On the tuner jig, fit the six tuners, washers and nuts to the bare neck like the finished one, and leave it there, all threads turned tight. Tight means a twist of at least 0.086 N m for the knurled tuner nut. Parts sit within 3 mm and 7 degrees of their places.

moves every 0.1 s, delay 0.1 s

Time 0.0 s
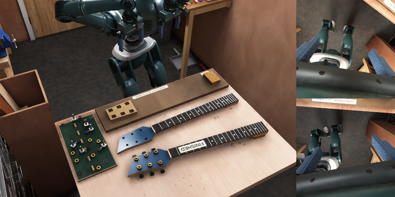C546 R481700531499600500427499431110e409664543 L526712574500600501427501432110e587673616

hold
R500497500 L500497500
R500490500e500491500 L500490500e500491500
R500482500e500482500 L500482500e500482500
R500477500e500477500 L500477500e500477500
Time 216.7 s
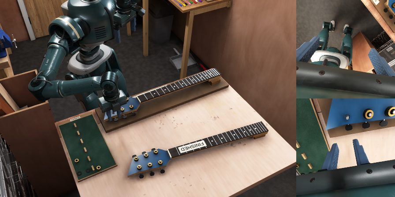C546 R461745457501600501584499554032e389709468 L473700548500600501444501417110e522662603

R478501450499461500500
R478501451500461500500
R478501450500461500500
R479501451499461501500
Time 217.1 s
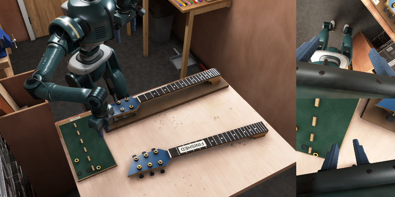C546 R452746436501600501544499590032e386707468 L473700548500600501444500417110e522662603

R480501454499463501500
R482501457500465500500
R484505462500469500500
R486511468499472500500
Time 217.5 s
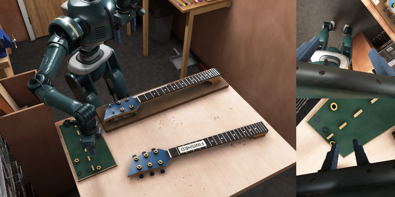C546 R443746416501600501493499600032e391706467 L473700548500600501444501417110e522662603

R490520476499478500500
R493526483499483500500
R497525492500490501500
R499519497
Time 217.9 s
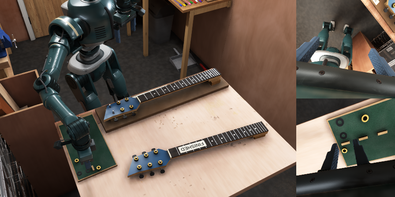C546 R438754405501600501461500592032e397707467 L473700548500600501444501417110e522662603

R500510500499499500500
R500503500
hold
R501500500
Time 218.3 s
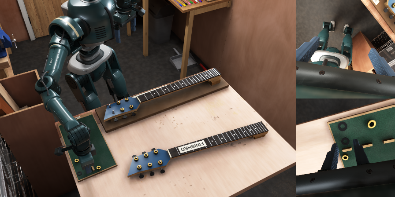C546 R438759404500600500458500591032e397709467 L473700548500600501444501417110e522662603

hold
hold
R500506500
R499512500500499500500
R500514500
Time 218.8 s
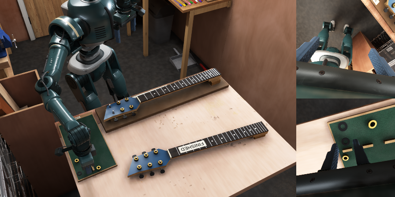C546 R438760404500600500457500591032e397709467 L473700548500600501444501417110e522662603

R500512500
R500507501
hold
hold
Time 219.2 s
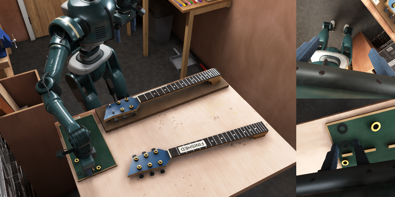C546 R438764405501600500457500590033e397710467 L473700548500600501444500417110e522662603

R499502500501500500477
hold
hold
hold
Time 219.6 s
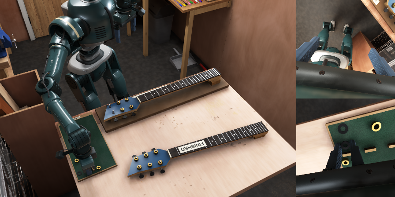C546 R438764404501600500457500590019e397710467 L473700548500600501444501417110e522662603

hold
hold
R500495500
R500486500
R501474503
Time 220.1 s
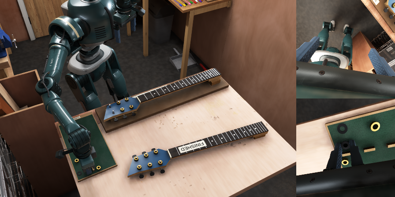C546 R438763404501600501457500590018e397710467 L473700548500600501444501417110e522662603

R501466507
R504465516
R506470526
R508481535
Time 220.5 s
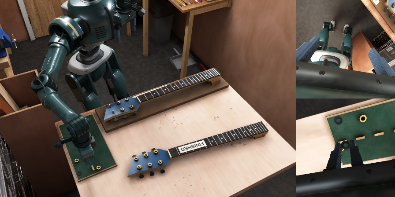C546 R439749409501600500457500590018e394706467 L473700548500600501444501417110e522662603

R509490541
R510497546
R511499550
R512500553
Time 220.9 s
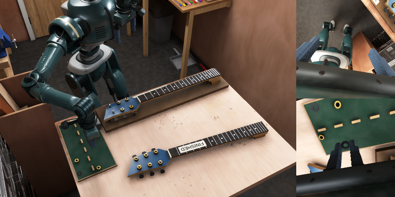C546 R443745427500600500457500590018e384706468 L473700548500600501444501417110e522662603

R512501554501501500500
R512501555
R512500554
R513500554
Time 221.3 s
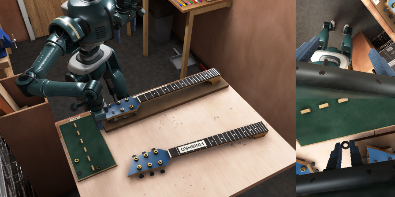C546 R448745449500600500457500590018e378705470 L473700548500600501444501417110e522662603

R513500552
R512500549
R509501542
R507501533
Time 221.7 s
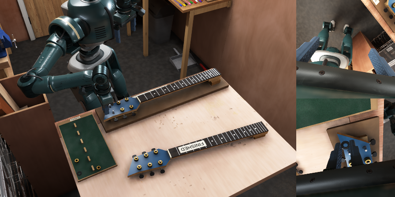C546 R452745470499600500457500590018e379706469 L473700548500600501444501417110e522662603

R506501526e509501498
R504503519e505498498
R503505514e504500499
R502504507
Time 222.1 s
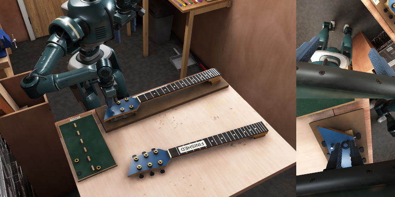C546 R454746480499600500457499590018e382707469 L473701548500600501444501417110e522662603

hold
R500501500
hold
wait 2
R501502500500500499500
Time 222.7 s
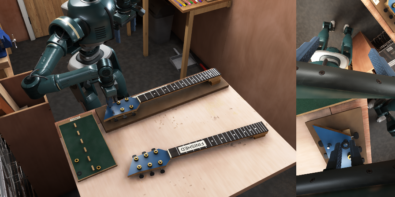C546 R455747482499600500457499590018e383707469 L473700548500600501444501417110e522662603

R501504500
R500506500499500499500
R500506500
R500506501
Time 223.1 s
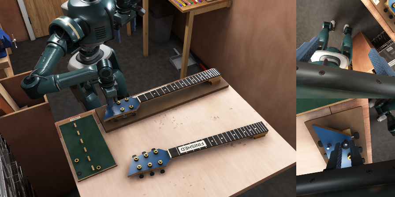C546 R455748482500600500457500590018e382707469 L473700548500600501444501417110e522662603

R500506500
R500506500
R500505500
R500505500
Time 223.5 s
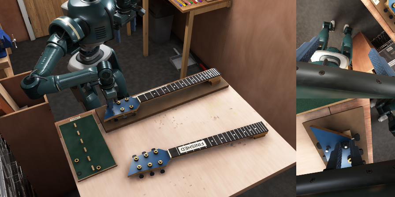C546 R455751482501600500457501590018e382708469 L473700548500600501444501417110e522662603

R500505500
R500504500
hold
hold
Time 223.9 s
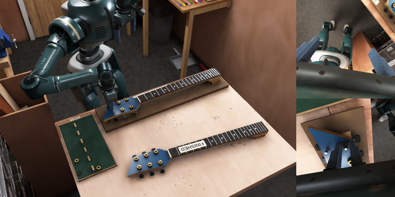C546 R455753482501600500457501590018e382708469 L473700548500600501444501417110e522662603

R500501500
R500500500500500500510
R500500500500500500508
hold
hold
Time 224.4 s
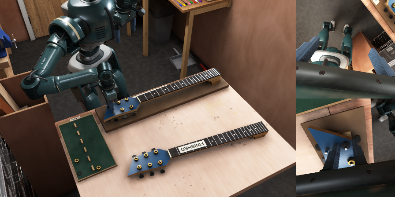C546 R455753482501600500457500590026e382708469 L473700548500600501444501417110e522662603

hold
hold
R500493500
R499485498
R496482491500499500500
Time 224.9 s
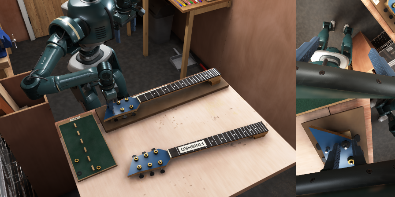C546 R455751482501600500457501590026e382708469 L473700548500600501444501417110e522662603

R493484483500498500503
R489490475500495500500
R485496468500491500500
R481501459500487500500
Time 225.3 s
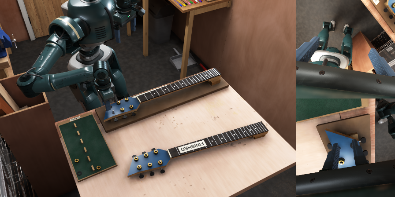C546 R451745474501600500453501588029e379706470 L473700548500600501444501417110e522662603

R478502452500484501500
R477501448500482501500
R477501448500481500500
R476501447500480500500
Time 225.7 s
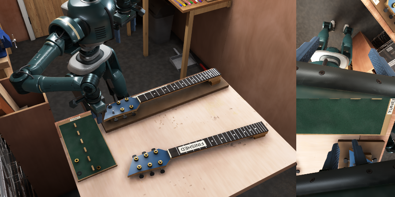C546 R442746454500600501434500575029e372703472 L473700548500600501444500417110e522662603

R476501448499481500500
R477501449499481500500
R478502451499482501500
R481504456500484501500
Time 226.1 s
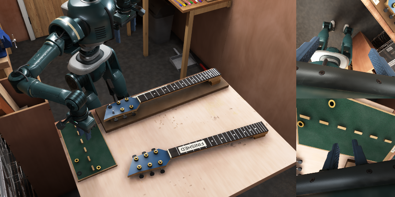C546 R433746432501600500416500554029e370703472 L473700548500600501444500417110e522662603

R484508463500486500500
R488517472500488500500
R491525480499490501500
R495526488499494501500
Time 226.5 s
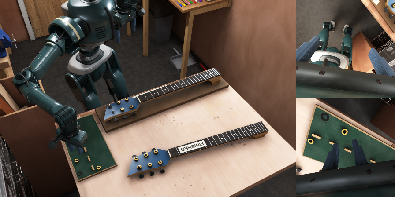C546 R426751417501600501407500537029e374705471 L473700548500600501444501417110e522662603

R498520495
R500511499
hold
hold
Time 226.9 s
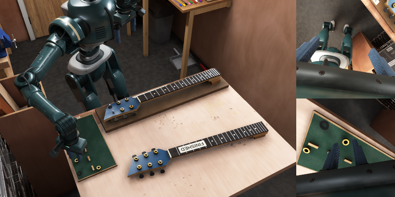C546 R425758415500600500406500534029e376706471 L473700548500600501444501417110e522662603

hold
R500506501500500499500
R499511501
R499513501
R500511500
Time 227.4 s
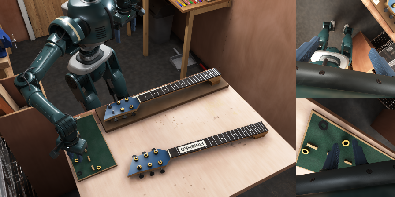C546 R425760415501600500406501534029e375707471 L473700548500600501444501417110e522662603

R500507500
hold
hold
R500500500500500500481
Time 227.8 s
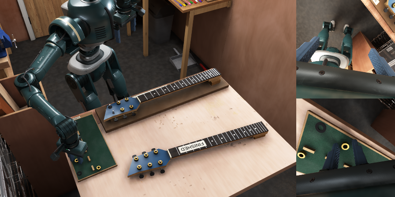C546 R425763416501600500406501534029e375707471 L473700548500600501444501417110e522662603

hold
hold
hold
hold
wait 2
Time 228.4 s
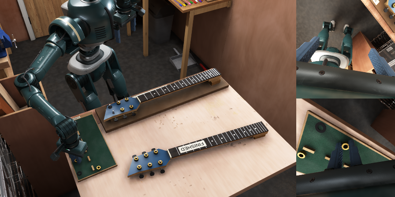C546 R425763416501600500406500534015e375707471 L473700548500600501444501417110e522662603

hold
R501500500500500500494
hold
R500500500
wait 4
R500492500
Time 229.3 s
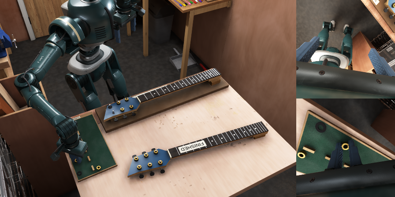C546 R425763416501600500406501534015e375707471 L473700548500600501444501417110e522662603

R500483500500499500500
R502472503500496500500
R504465508500493500500
R509465518500488500500
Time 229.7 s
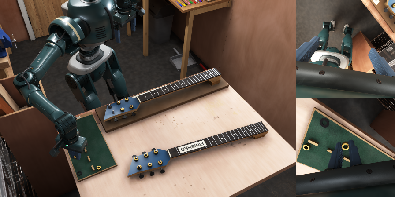C546 R426755416501600500405501530015e375706471 L473700548500600501444501417110e522662603

R513471528500483500500
R516482536500480500500
R518491541500480500500
R521498546501478500500
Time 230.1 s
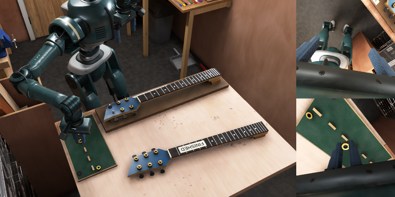C546 R431745429501600499400501506015e372703472 L473700548500600501444501417110e522662603

R523500550501476499500
R523500551501476499500
R523500552501476500500e503499498
R524500552501476500500
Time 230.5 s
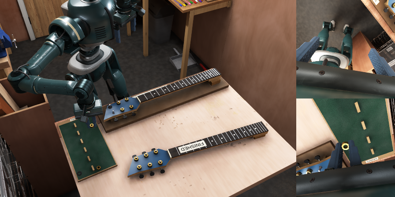C546 R440744450501600499404501472015e370703473 L473700548500600501444501417110e522662603

R524500551500476500500
R522500548500478500500
R520500542501482500500
R515500533501488500500
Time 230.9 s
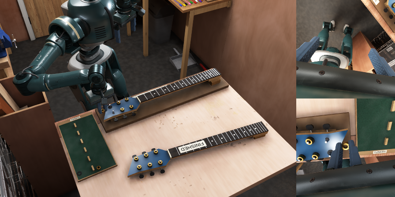C546 R449744470501600499418500442015e375704471 L473700548500600501444501417110e522662603

R512501526501493499500
R508503519
R506505514
R504505507500500500500
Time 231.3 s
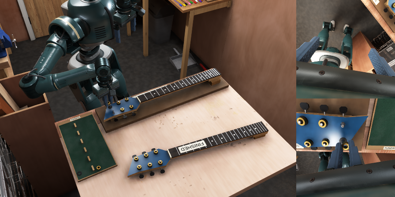C546 R454745481501600500424501435015e381707469 L473700548500600501444501417110e522662603

R502502502
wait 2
R499501500
R499504500500500501500
R499506501
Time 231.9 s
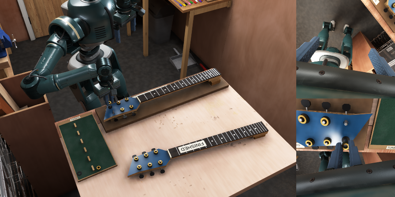C546 R455746482501600500424501435015e382707469 L473700548500600501444501417110e522662603

R500506501
R500505500
R500505500
R500505500
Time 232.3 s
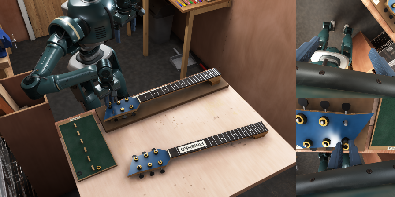C546 R455749482500600500424500435015e382708469 L473700548500600501444501417110e522662603

R500505500
R500505500
R500505500
R500504500
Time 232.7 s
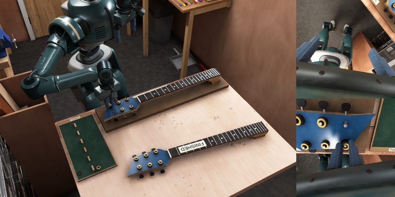C546 R455751482500600500424500435015e382709469 L473700548500600501444501417110e522662603

R500500500
hold
hold
hold
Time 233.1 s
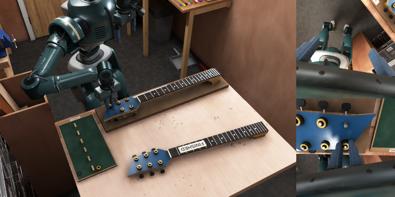C546 R455751482500600500424500435015e382709469 L473700548500600501444501417110e522662603

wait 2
R500500500500525500500
R500500500500550500500
R500500500500561500500
R500500500500562501500
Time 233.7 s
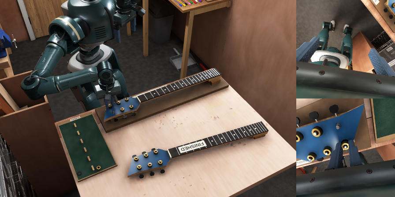C546 R455751482500600500403500475015e382709469 L473700548500600501444501417110e522662603

R500500500500562501500
R500500500500562500500
R499500500500563500500
R499500500500563500500
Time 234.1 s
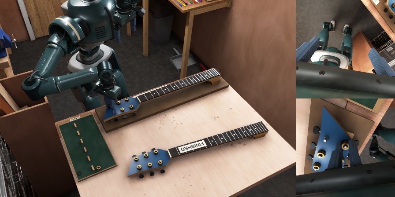C546 R455751482500600500420500560015e382710469 L473700548500600501444501417110e522662603

R499500500500562501500e501499500
R499500500500562501500
R499500500501562501500
R499500500501562500500
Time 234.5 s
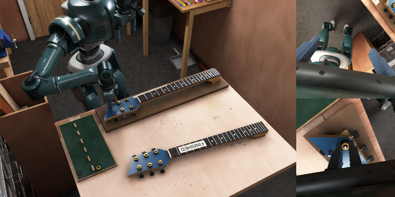C546 R455751482500600500497500600015e382710469 L473700548500600501444501417110e522661603

R499500500500563500500
R499500500500563501500
R499500500500562501500e499497499
R499500500500562501500
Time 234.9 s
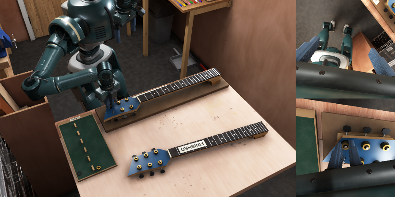C546 R455751482500600501577499564015e382710469 L473700548500600501444501417110e522662603

R499500500500562500500
R499500501501562500500
R499500501501562500500
R499500501501562501500
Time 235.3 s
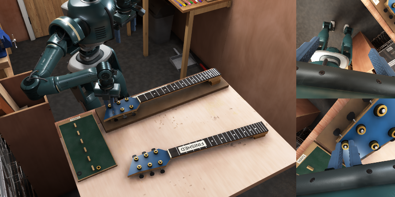C546 R455751482501600501598499480015e381710469 L473700548500600501444501417110e522662603

R499500501500562501500
R499500501500559501500
R500500500500538501500
R500500500
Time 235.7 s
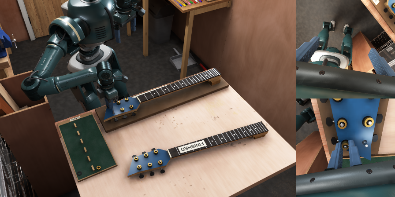C546 R454751482501600500551499414015e382710469 L473700548500600501444501417110e522662603

R500500500501502500500
hold
R500500500500500500500
hold
R500500500500496500510
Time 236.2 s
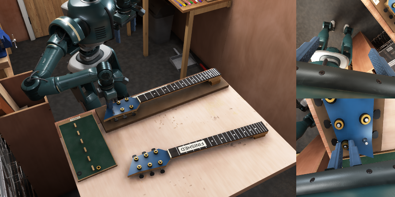C546 R455751482500600500546500411014e382710469 L473700548500600501444501417110e522662603

R500500500500475500500
R500500500500453499500
R500500500500442499500
R500500500500439499500e499496500
